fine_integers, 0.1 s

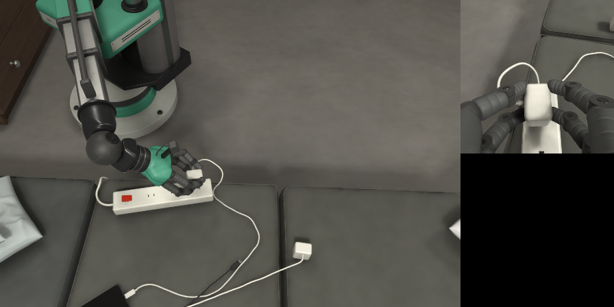R 329 740 86, -53 49 -69, 68 74 0, 21, tips 18 -18 145, 18 19 146, -18 19 146, -18 -18 145. Camera 666 1104 893, -46 -34 -82, -60 80 0
32889,74001,8582,-8572,-21960,-3711,2060,1844,-1764,14505,1842,1895,14583,-1842,1889,14568,-1842,-1777,14544

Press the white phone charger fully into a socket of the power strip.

33036,73959,8583,-8602,-22027,-3662,589,1843,1737,12312,1842,-3299,10583,-1842,-3187,10715,-1842,3197,10759
